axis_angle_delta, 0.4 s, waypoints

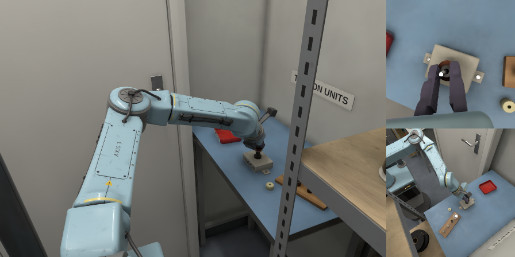R 597 441 85, 54 31 -78, 48 -87 -1, 15. Camera 126 -249 609, 28 83 -49, 94 -35 -5

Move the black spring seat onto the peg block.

position: 0.0 0.0 0.8; rotation: -0.25 -0.84 -0.47 0.1; gripper: 0.0
